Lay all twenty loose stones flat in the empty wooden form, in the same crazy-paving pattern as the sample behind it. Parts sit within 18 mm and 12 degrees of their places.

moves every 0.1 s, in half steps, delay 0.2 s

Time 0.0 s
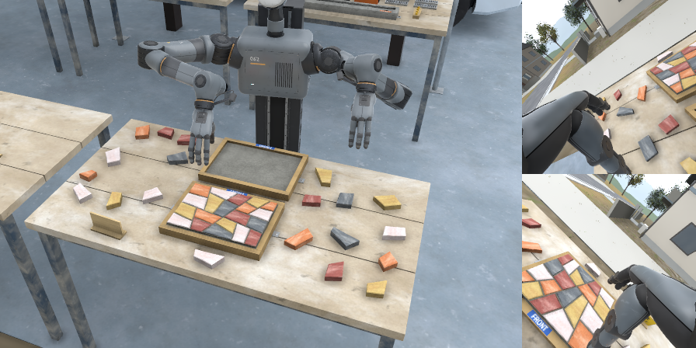C538 R452749594500600500482500402096t517487622i529606624m506607625r482607621e396708687 L574735600501600500519500598096t517513622i529394623m506393625r482393621e626744675

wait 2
L495496493496498501500
L487492485491498502500e502490498
L480488476487496504500e506480499
L472482466481494504500e507474497
L465478461476494508500e507470497
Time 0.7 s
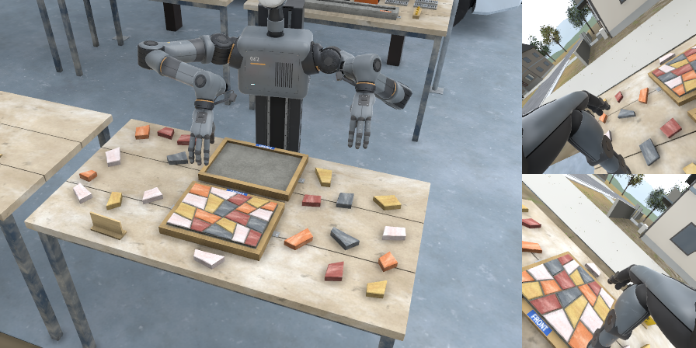C538 R452749594500600500482500402096t517487622i529606624m506607625r482607621e396708687 L572734597499600496517504598096t517513622i529394623m506393625r482393621e626742675

L457474457471496511500e510466502
L452470454469498512500e510460502
L448468455465502514500e509456504
L445468459463506513500e509454506
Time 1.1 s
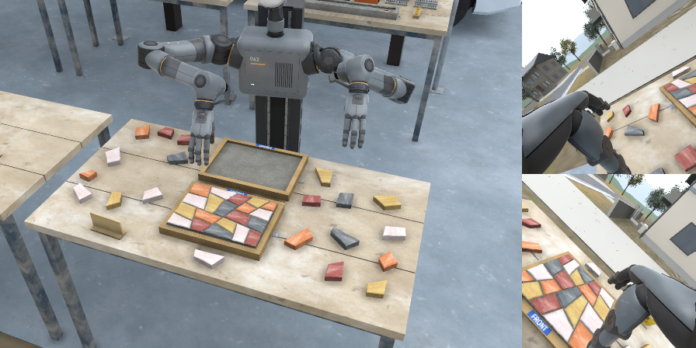C538 R452749594500600500482500402096t517487622i529606624m506607625r482607621e396708687 L564729587494597478513523596096t517513622i529394623m506393625r482393621e628734674

L442468464463510513500e509446508
L444470473463516511500e511444514
L449480482462524505500e508444520
L452494495464530499500e508446524
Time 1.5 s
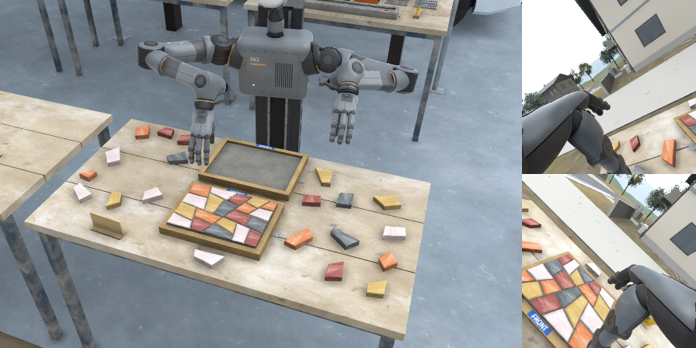C538 R452749594500600500482500402096t517487622i529606624m506607625r482607621e396708687 L551722578484587453514549586096t517513622i529394623m506393625r482393621e630722676

L457514510469536492500e505444527
L464538528479542484500e506444534
L477564544492546478500e503446537
L492586560503546474500e502448541
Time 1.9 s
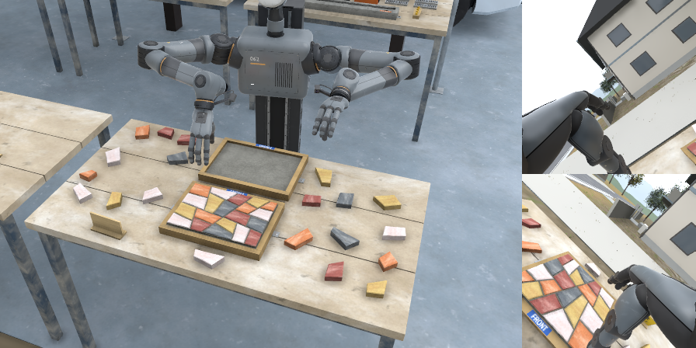C538 R452749594500600500482500402096t517487622i529606624m506607625r482607621e396708687 L541721577474574438534567566096t517513622i529394623m506393625r482393621e631710682

L513602572514542472500e501452545
L533616582525538468500
L552620588533532468500e498462544
L566614592539526469500e498466542
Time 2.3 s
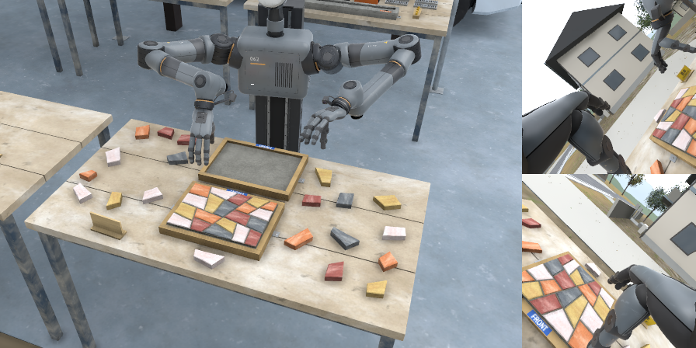C538 R452749594500600500482500402096t517487622i529606624m506607625r482607621e396708687 L541741591471582450566555552096t517513622i529394623m506393625r482393621e631700691

L576602592538518471500e496472542
L579590587538512473500e497476538
L572572579536508474500e496482530
L564556567531506477500e495486524
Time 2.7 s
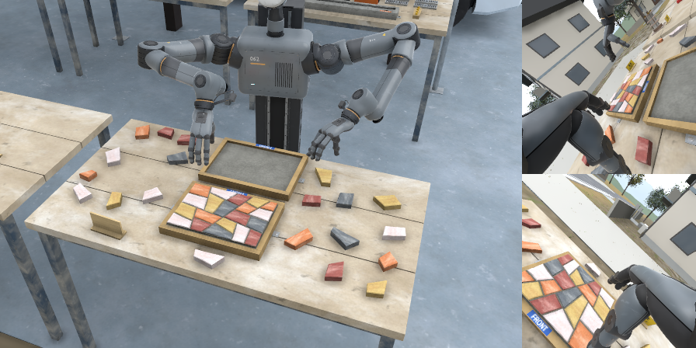C538 R452749594500600500482500402096t517487622i529606624m506607625r482607621e396708687 L555765611485596477583525550096t517513622i529394623m506393625r482393621e631694700

L551542555523504484500e496490520
L536528537516502489500e499494514
L519512520509500494500
hold
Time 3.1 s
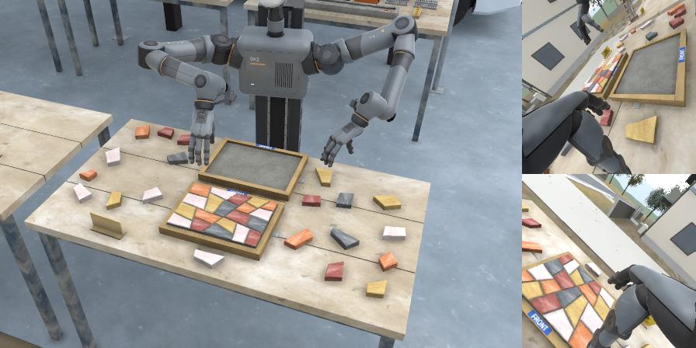C538 R452749594500600500482500402096t517487622i529606624m506607625r482607621e396708687 L568776625498600497587503549096t517513622i529394623m506393625r482393621e630691704

hold
hold
B500500502
B500500508
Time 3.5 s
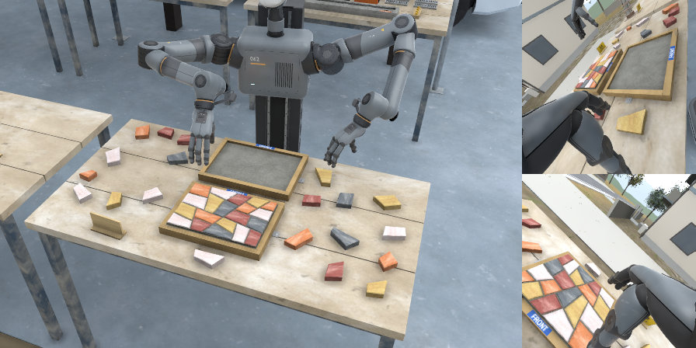C538 R452749594500600500482500402096t517487622i529606624m506607625r482607621e396708687 L569777626500600500587500550096t517513622i529394623m506393625r482393621e630691705

B501500520
L502500500 B502500533
R504500499 B502500544
B503500552
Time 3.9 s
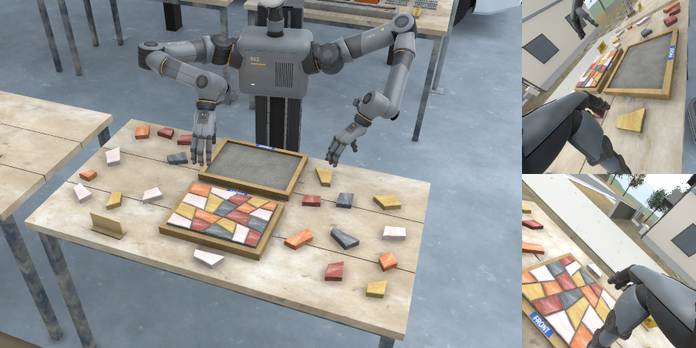C538 R455749592500600500484500401096t517487622i529606624m506607625r482607621e397708684 L572777628500600500586500551096t517513622i529394623m506393625r482393621e630691707

R504498501 L502500502 B503500559
B503500567
B504500572
L502500500 B504500576
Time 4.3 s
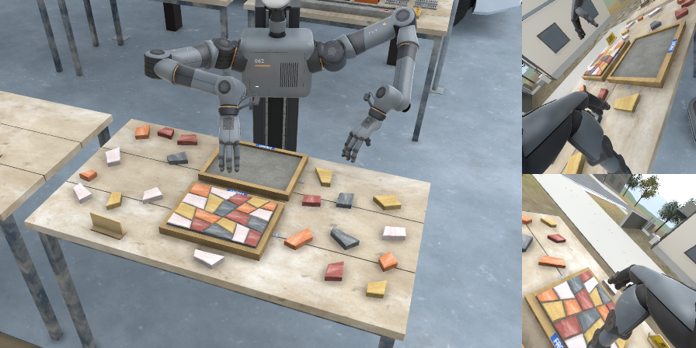C538 R483749583500600500502500400096t517487622i529606624m506607625r482607621e410708660 L591777638500600500575500566096t517513622i529394623m506393625r482393621e634691730

R502500498 B504500578
B504500580
B504500578
B504500575
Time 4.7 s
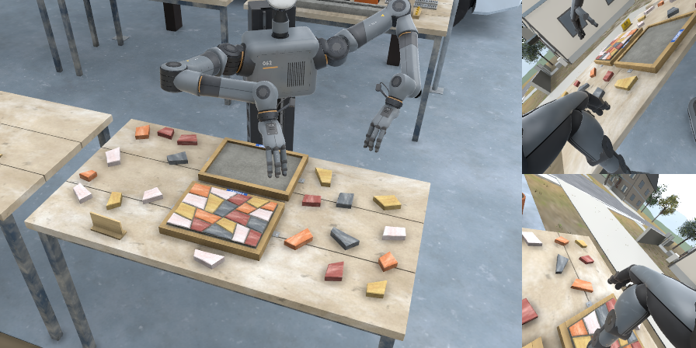C538 R519749578500600500525500403096t517487622i529606623m506607625r482607621e431708636 L612777657500600500558500581096t517513622i529394623m506393625r482393621e633691757

B504500570
B503500563
B503500555
R498500502 B503500546
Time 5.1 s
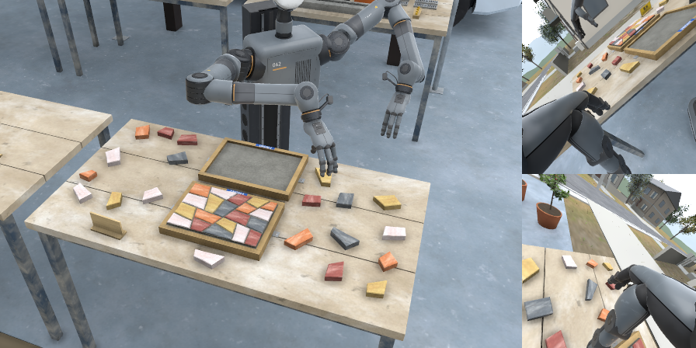C538 R554749582500600500545500411096t517487622i529606623m506607625r482607621e455708620 L627777679500600500539500592096t517513622i529394623m506393625r482393621e626691780

B502500536
R496500497 B501500525
L496498497 B501500514
R496500499 B503500502
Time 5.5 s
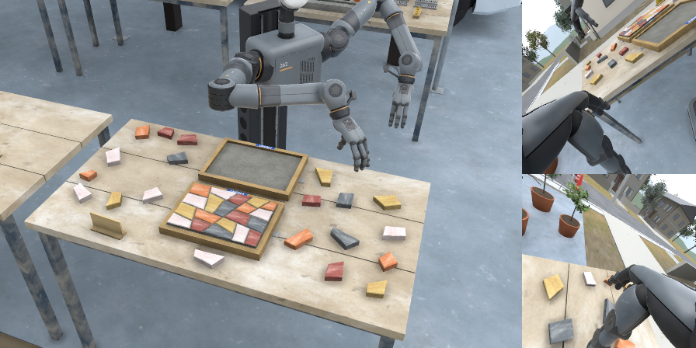C538 R574749587500600500557500418096t517487622i529606623m506607625r482607621e469708613 L634777693500600500526500596096t517513622i529394623m506393625r482393621e620691792

L498500498 B513500491
B528500481
B542499474
R505508487 B551499469
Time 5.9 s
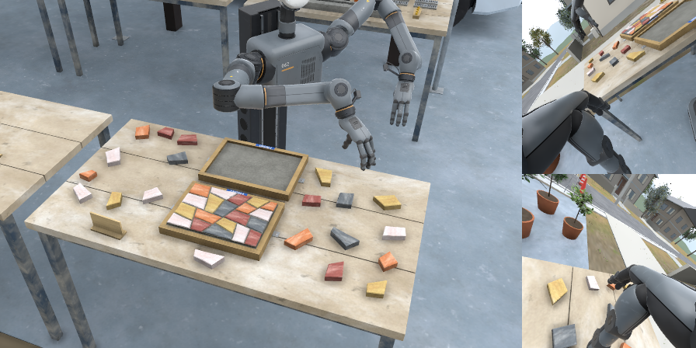C538 R575748585500600500557499418096t517487622i529606624m506607625r482607621e470708609 L635776691500600499527501596096t517513622i529394623m506393625r482393621e625691785

B556498467
L498500498 B555498468
B550499471
R497498504 B539499478
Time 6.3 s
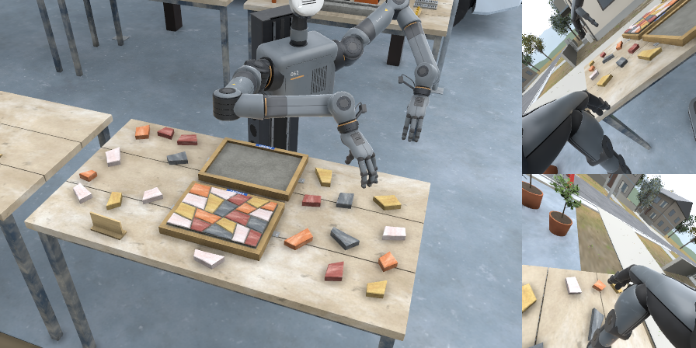C538 R573749560500600500548500413096t517487622i529606623m506607625r482607621e470708594 L643777659500600500536500593096t517513622i529394623m506393625r482393621e642691754

B525500485
R498496508 B510500493
R498492510 L498496510 B501500493
B499500482
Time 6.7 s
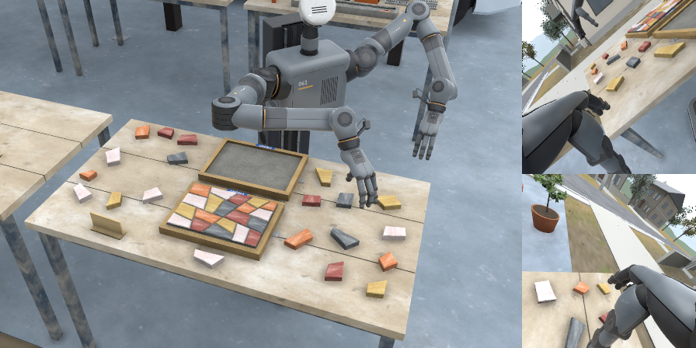C538 R571750543500600501543501410096t517487622i529606623m506607625r482607621e470708587 L647778638500600501542500591096t517513622i529394623m506393625r482393621e650691737

L498498502 B500500466
R497504493 B500500452
R495506493 L498500491 B500500442
B500500435
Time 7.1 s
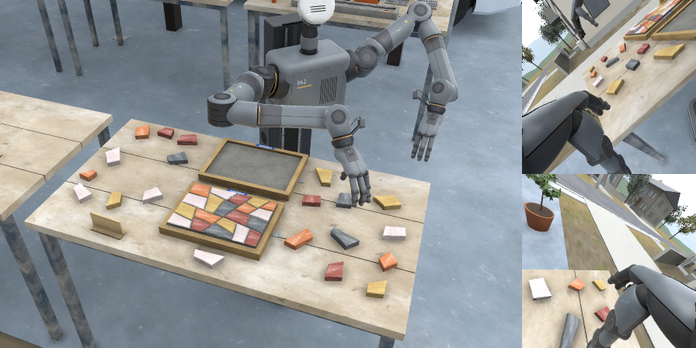C538 R561748543500600500537500407096t517487622i529606623m506607625r482607621e461708593 L643777632500600500547500588096t517513622i529394623m506393625r482393621e653691728

R497496504 B500500430
L500500502 B500500426
R500500500 B500500425
B500500426
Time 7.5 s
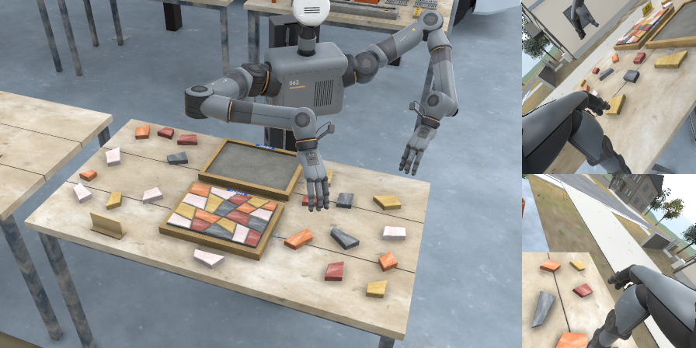C538 R529749541500600500518500402096t517487622i529606623m506607625r482607621e440708611 L627777612500600500564500577096t517513622i529394623m506393625r482393621e657691703

B500500431
B500500436
B500500446
B500500458
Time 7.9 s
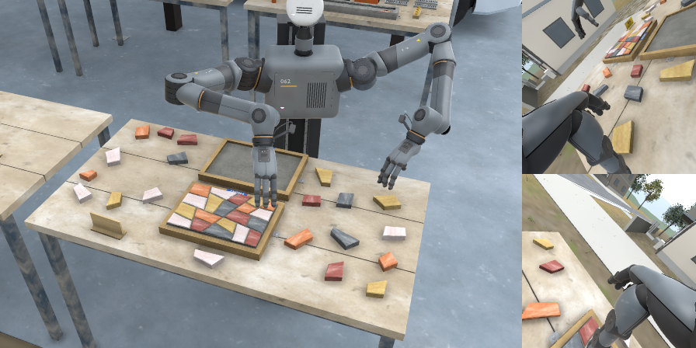C538 R494749546500600500496500400096t517487622i529606623m506607625r482607621e424708633 L606777594500600500579500561096t517513622i529394623m506393625r482393621e655691677

R502500498 L504500501 B500500470
B500500482
R504500501
L502500502
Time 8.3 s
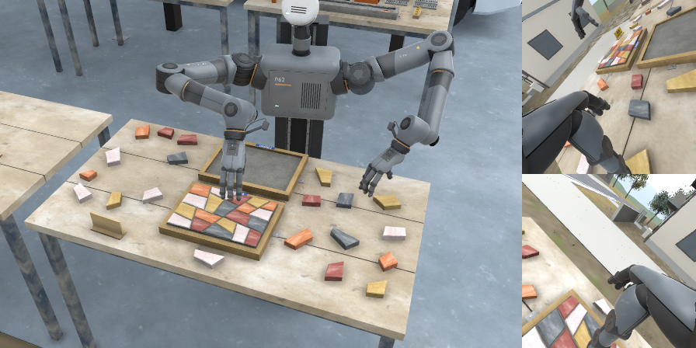C538 R478749551500600500485500401096t517487622i529606623m506607625r482607621e419708643 L594777587500600500586500552096t517513622i529394623m506393625r482393621e653691666

hold
hold
R500500498
hold
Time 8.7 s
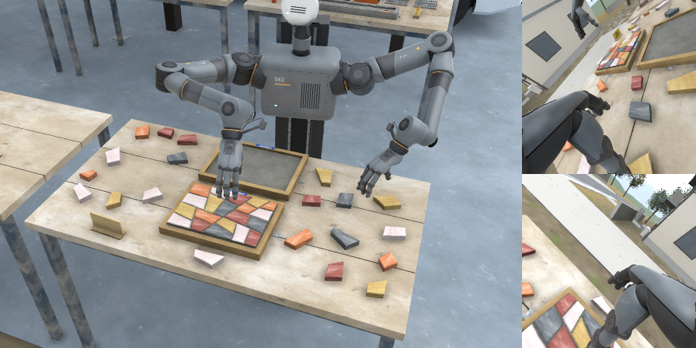C538 R477749552500600500483500401096t517487622i529606623m506607625r482607621e418708644 L593777586500600500586500551096t517513622i529394623m506393625r482393621e652691665

hold
hold
hold
R500498498498498500500
R500494490494496501500
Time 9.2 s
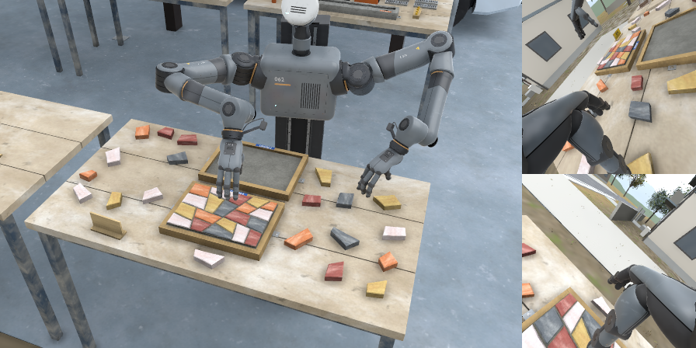C538 R477749552500600500484500401096t517487622i529606623m506607625r482607621e419708644 L593777586500600500586500551096t517513622i529394623m506393625r482393621e652691665

R499488484488492500500
R500482478484488501500
R501476472479486502500e497494507
R503470466473482503500e496492509
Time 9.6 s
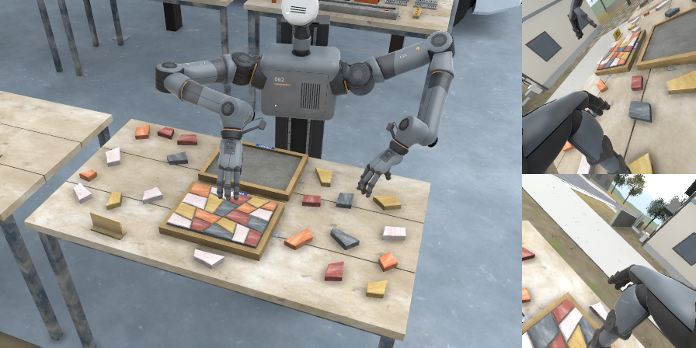C538 R477746548500600492490492401096t517487622i529606623m506607625r482607621e418708645 L593777586500600500586500551096t517513622i529394623m506393625r482393621e652691665

R505462464468476506500e494496511
R509458465466472508500e494496511
R512454468461468511500e491498515
R515450474459462514500e490496518
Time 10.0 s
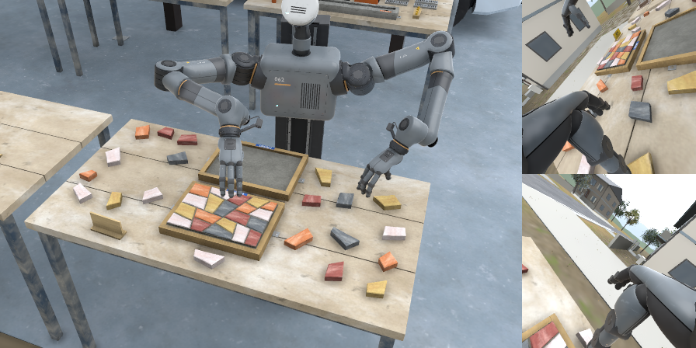C538 R478738540499595470507470405096t517487622i529606623m506607625r482607621e417707647 L593777586500600500586500551096t517513622i529394623m506393625r482393621e652691665

R522450482458458518500e493498515
R528448491457454524500e490498518
R532456504458450528500e490496520
R537466517457446532500e490498520
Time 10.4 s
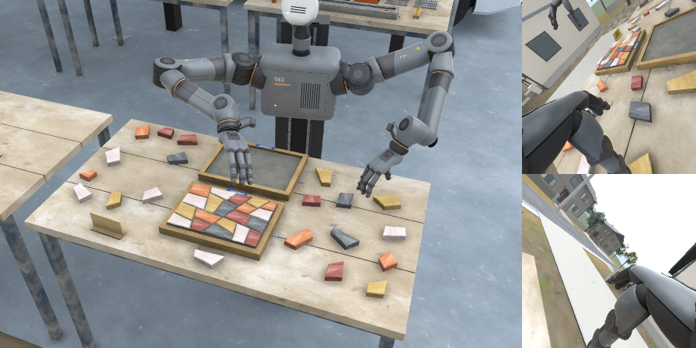C538 R482728535500583445536448422096t517487622i529606623m506607625r482607621e416706650 L593777586500600500586500551096t517513622i529394623m506393625r482393621e652691665

R539480530460442537500e490500520
R540496544463438542500e492498521
R538514556467436546500e492496521
R533534570470434549500e492496523
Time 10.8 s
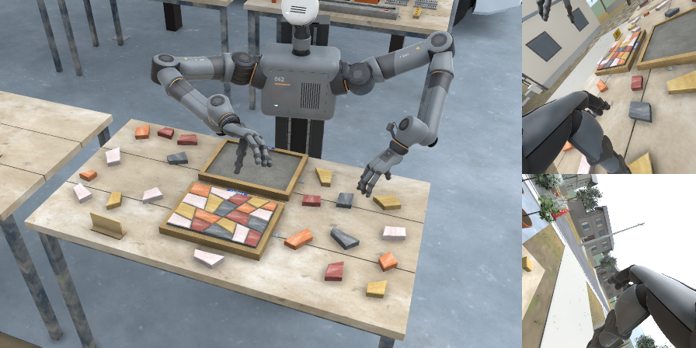C538 R492721540511561422580448470096t517487622i529606623m506607625r482607621e413705655 L593777586500600500586500551096t517513622i529394623m506393625r482393621e652691665

R521558580476434552500e492498523
R508572587481434553500e491496525
R492586592489434555500e494494521
R475596597495434556500e494496521
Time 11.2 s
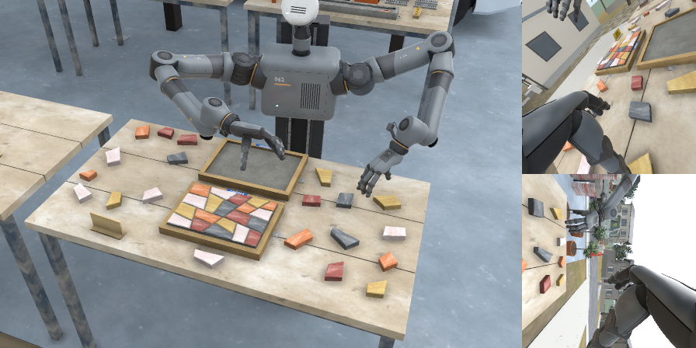C538 R497732557529553420596483523096t517487622i529606623m506607625r482607621e411704661 L593777586500600500586500551096t517513622i529394623m506393625r482393621e652691665

R455602597501436555500
R436600598508440554500
R422594597514444552500
R412586595519448550500
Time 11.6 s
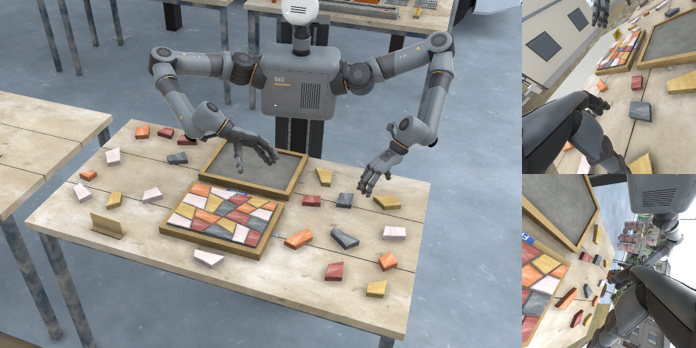C538 R488754579539566436573520565096t517487622i529606623m506607625r482607621e410703666 L593777586500600500586500551096t517513622i529394623m506393625r482393621e652691665

R403574591523452549500
R397560588526458546500
R400548583528462542500
R404534575529468538500
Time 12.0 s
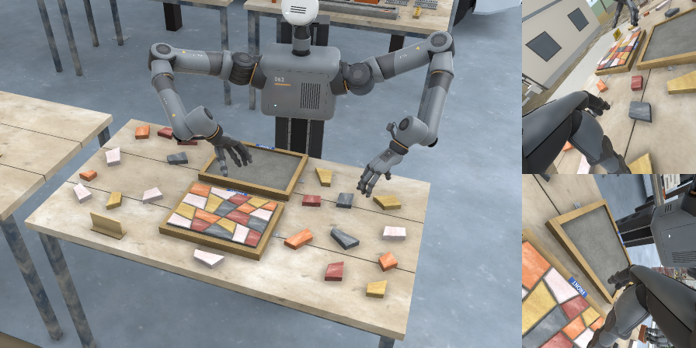C538 R467771601531587461535528589096t517487622i529606623m506607625r482607621e409703671 L593777586500600500586500551096t517513622i529394623m506393625r482393621e652691665

R410522566528474534500
R420514558527478530500
R431508550526482525500
R443502542522486523500
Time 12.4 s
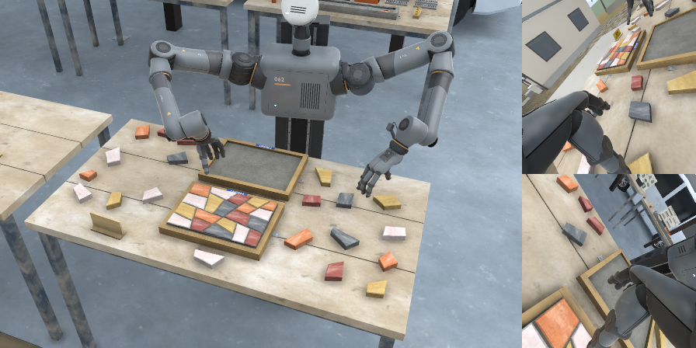C538 R447777616514598485509514599096t517487622i529606623m506607625r482607621e408702674 L593777586500600500586500551096t517513622i529394623m506393625r482393621e652691665

R457498532517490518500
R469498523512494512500
R481498515507496507500
hold
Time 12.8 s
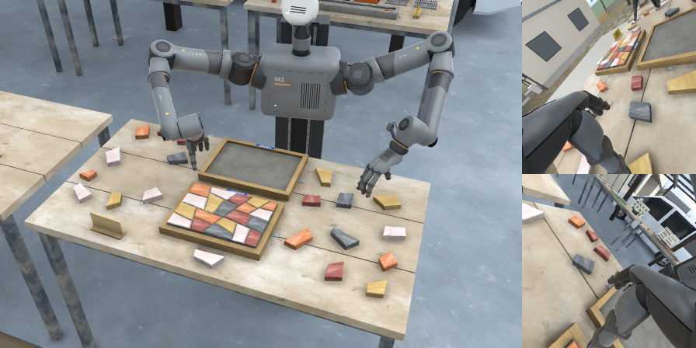C538 R436777624501600498500502600096t517487622i529606623m506607625r482607621e408702675 L593777586500600500586500551096t517513622i529394623m506393625r482393621e652691665

R500500500502500500500
hold
R500500500
hold
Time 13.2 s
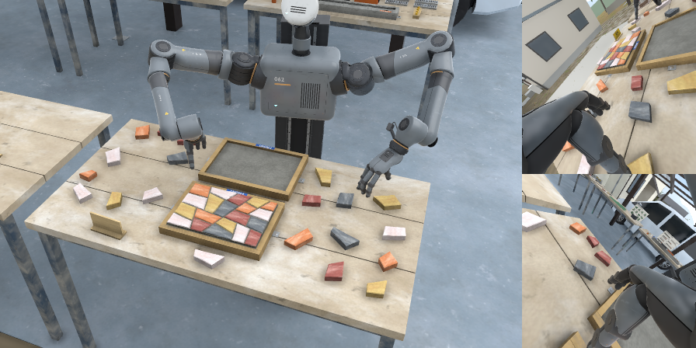C538 R435777625500600500499500600096t517487622i529606623m506607625r482607621e408702675 L593777586500600500586500551096t517513622i529394623m506393625r482393621e652691665

hold
Lr501511501
Lr504542495
Lr505562468
Lr503550450
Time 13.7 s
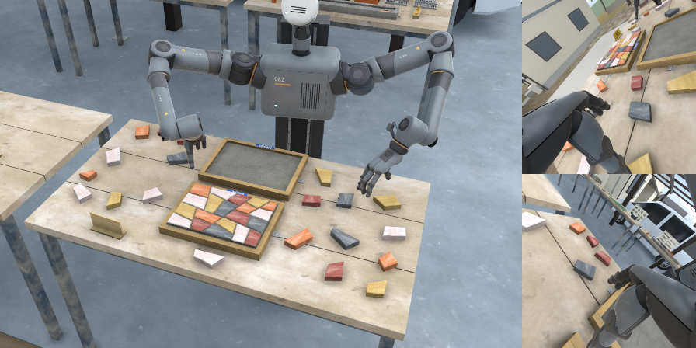C538 R435777625500600500499500600096t517487622i529606623m506607625r482607621e408702675 L593777586500600500586500551096t517513622i529394623m506393625r483401622e652691665

Lr501522458
Lr500504480
Lr500501493
Lr500500495
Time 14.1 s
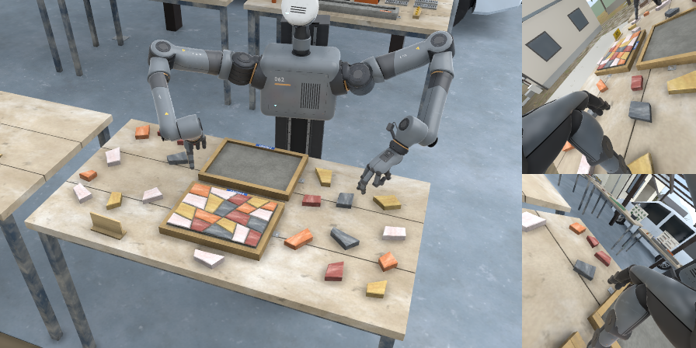C538 R435777625500600500499500600096t517487622i529606623m506607625r482607621e408702675 L593777586500600500586500551096t517513622i529394623m506393625r487460573e652691665

Lr500499496
Rr501490501 Lr500499498
Rr504458495
Rr505437468
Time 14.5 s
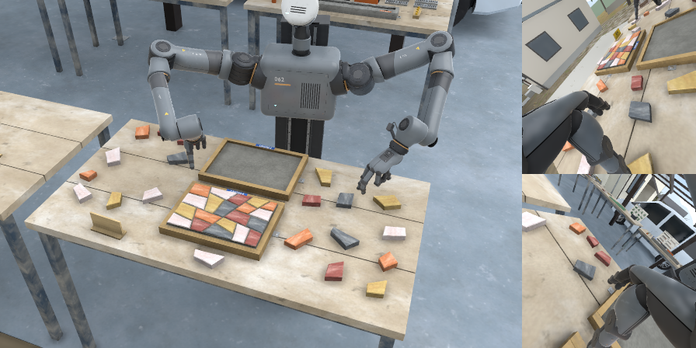C538 R435777625500600500499500600096t517487622i529606623m506607625r482606621e408702675 L593777586500600500586500551096t517513622i529394623m506393625r487460567e652691665

Rr503450449
Rr501479455
Rr500497478
Rr500500492
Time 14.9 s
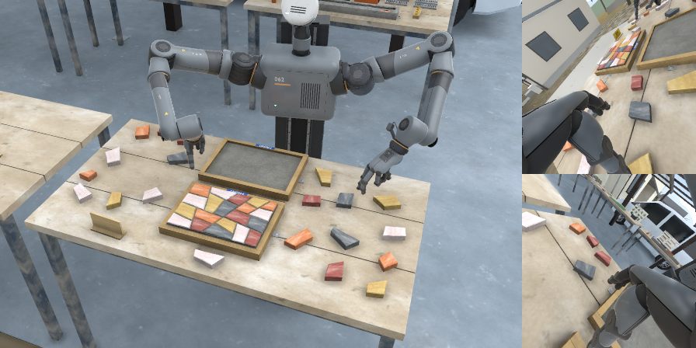C538 R435777625500600500499500600096t517487622i529606623m506607625r487540581e408702675 L593777586500600500586500551096t517513622i529394623m506393625r487460567e652691665

Lm500501500
R491506494500496500500t500506502i499494501m500494500 L493504493t500494502i499506501m500506500
R476514485500490500500t500511502i499489501m500488500 L486512479t500489502i499511501m500512500
R457520471500482500500t500512501i499489500m500488500 L473518460t500488501i499511500m500512500
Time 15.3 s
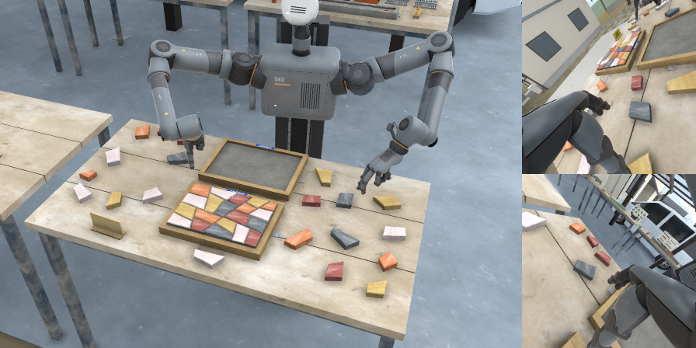C538 R435777625500600500499500600096t517487622i529606624m506607625r487540567e408703674 L593777586500600500586500551096t517513622i529394624m506394625r487460567e653692664

R435522459500474502500t500511500i499494500m500489500 L462520442t500488500i499512500m500512500
R420526450500468502500t500504500m500499500 L452520432t500491500i499505500m500505500
R417532447500466500500i500496500m500498500 L449518427t500496500i500505500m500505500
R414538449500466500500t500503500i500499500 L447520425t500497500i500502500m500502500
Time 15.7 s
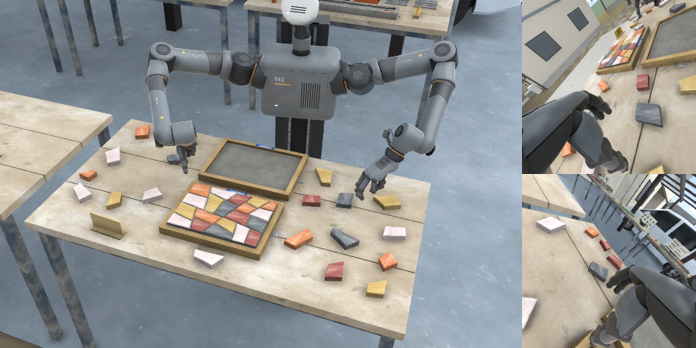C538 R424781618500600500483500599074t517502624i528593625m506592625r487540566e409705669 L586781576500600500586500551071t517498624i528410625m506409625r487460567e655702650

R414542449498466502500t500510500i500497500m500495500r500500499 L447526425t500493500i500504500m500504500r500500498
R424538453497468504500t500501500m500498500r500500501e508508467 L447534427t500498500i500502500m500501500r500499500
R440528462498474502500t500502500i500496500m500498500r500501500 L449540429t500493500i500504500m500504500r500500499
R460516474498484502500t500497500i500499500m500500499r500500501 L455536438498502500500t500502500i500499500m500501500r500500501
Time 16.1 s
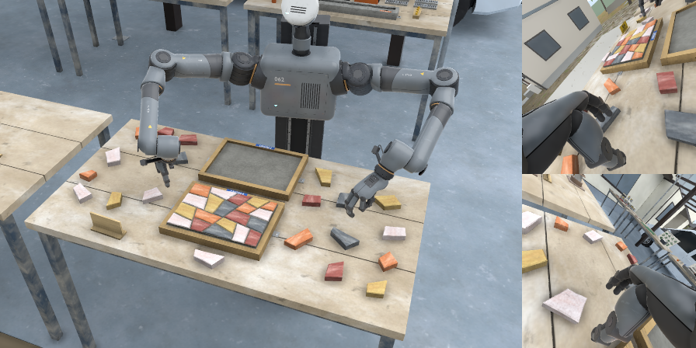C538 R407789608501600500462500592069t517505624i528591625m506591625r487540566e409707664 L576785562500600500586500551064t517493624i527413625m506412625r487460566e652714636

R478510488500492502500i500501500m500500499 L465528450
R491504496500496502500i500501500m500501500 L478516467m500499500
R496500499m500500501 L489508484m500499500
L495502493
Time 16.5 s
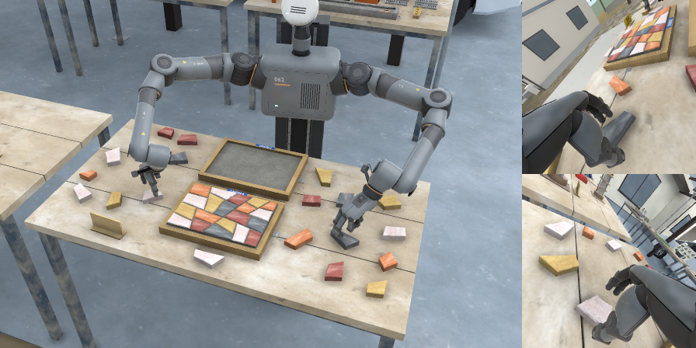C538 R397794602500600500449500586068t517505624i527589625m506589624r487540567e411709659 L566793547500600501587500550061t517492624i527414625m506414625r487460566e643725621

L498500498
hold
hold
hold
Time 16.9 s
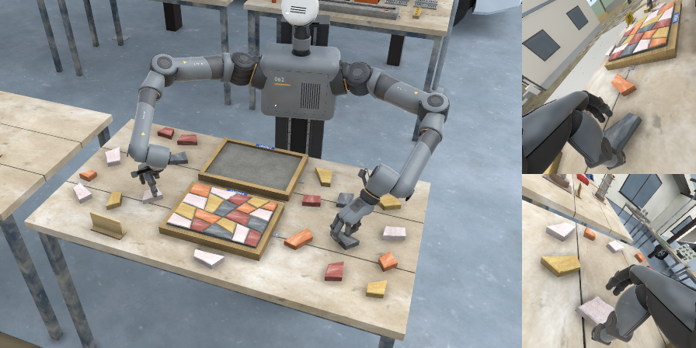C538 R397793602500600500449500586068t517505624i527589625m506589625r487540567e411709659 L564794545500600500587500550063t517493624i527413625m506413625r487460567e642726620

R500514500t500502500i500496500m500497500
R500528502t500503500i500495500m500495500
R500530502i499495500m500495500
R500522500t500503500i500495500m500495500
R500514500t500503500i500495500m500495500
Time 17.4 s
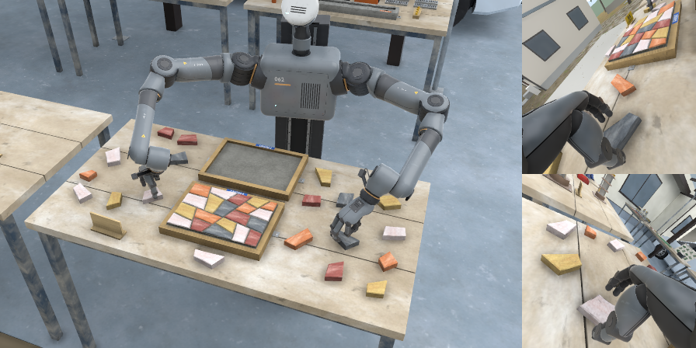C538 R397796602500600500449500586064t517506624i527586625m506587625r487540567e411710658 L564794546500600500587500550063t517493624i527413625m506413625r487460567e642726620

R500508500t500503500i500495500m500495500
R500504500t500503500i500495500m500495500
Rt500503500i500495500m500495500
Rt500504500i500495500m500494500
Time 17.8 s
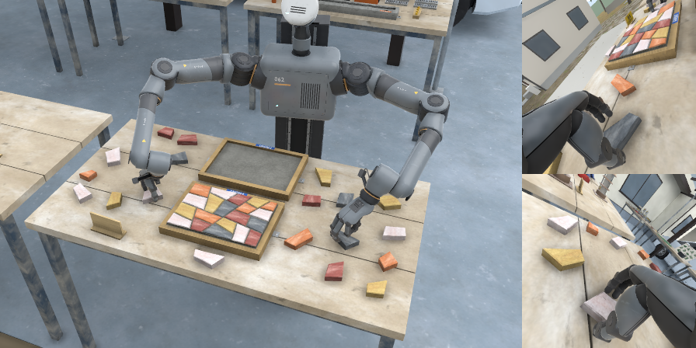C538 R397800602500600500449500586053t517510624i526579625m506580625r487540567e411712657 L564794546500600500587500550063t517493624i527413625m506413625r487460567e642726620

Rt500504500i500495500m500494500
Rt500504500i500495500m500494500
Rt500501500i500499500m500499500
Rt500507499i500498499m500497498r500500498
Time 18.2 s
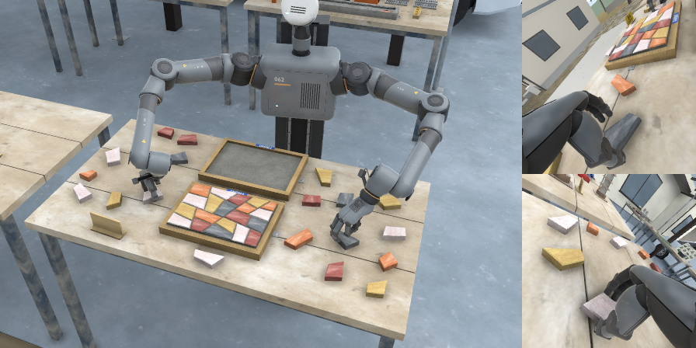C538 R397800602500600500449500586044t517513624i526574625m506574625r487540567e411712657 L564794546500600500587500550063t517493624i527413625m506413625r487460567e642726620

Rt500514498i500495499m500495498r500500497
Rt501517498i499493499m500492498r500500497 L500500500
Rm500492498r500500497
R504496501t501517498i499491499m500490498r500500497
R517484505500504500500t501517497r500500497
R535466511500508500500r500500497
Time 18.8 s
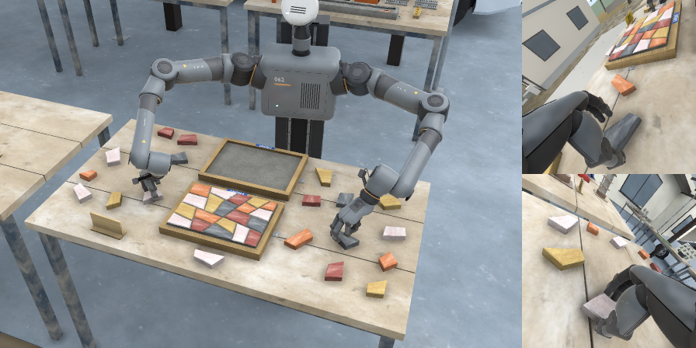C538 R397800602500600500449500586042t517515624i526573625m506573625r487540563e411712657 L564794545500600500587500550063t517493624i527413625m506413625r487460567e642726620

R560452518500512500500
R579446523500516500500m500491497r500501497
R590450528500520500500
R594460528500520498500
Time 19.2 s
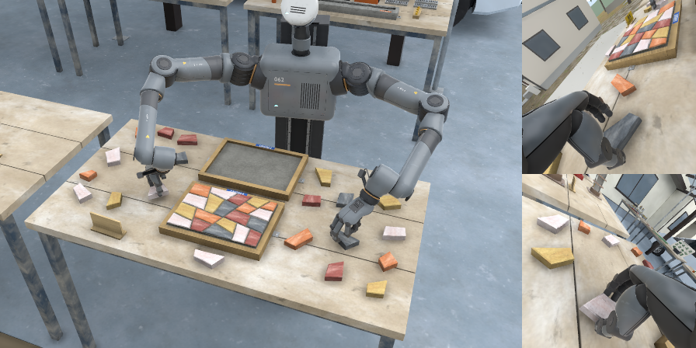C538 R404794604499600500454500589041t517515624i526572625m506573625r487540560e411709660 L564794545500600500587500550063t517493624i527413625m506413625r487460567e642726620

R595478527500520498500r500501499
R597492527502520498500
R598500529502522498500
R596500529500522498500e505500485
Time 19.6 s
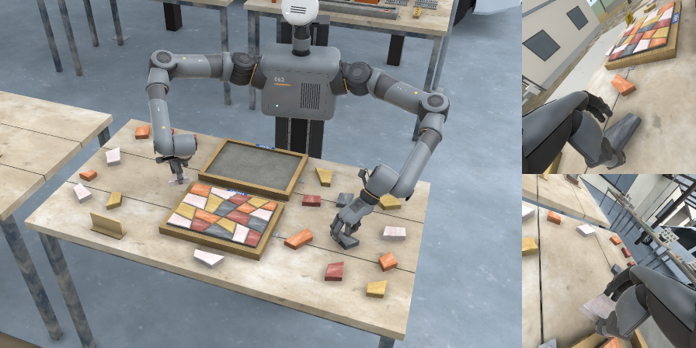C538 R427786611499600499469501595041t517514624i526572625m506573625r487542557e410707662 L564794545500600500587500550063t517493624i527413625m506413625r487460567e642726620

R596500529500520498500
R599500527500520498500
R598502529500522498500
R599500527500522498500
